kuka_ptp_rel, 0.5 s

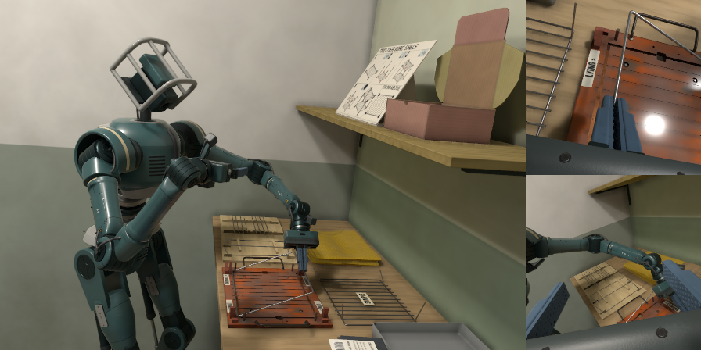R joints 39 28 3 107 -65 89 -34, 417 -148 442, -1 100 -9, 100 1 0, 110. L joints 68 34 -84 74 -87 39 -29, 604 89 103, 34 -58 -74, -86 -51 0, 3. Torso joints 447. Base. Camera 972 -1210 691, -37 90 -21, 91 40 9

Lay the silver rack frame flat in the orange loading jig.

L: PTP_REL {A1 -5.64, A2 -4.86, A3 2.68, A4 -12.09, A5 5.16, A6 -1.48, A7 -12.85}
L: GRIP(0.3)
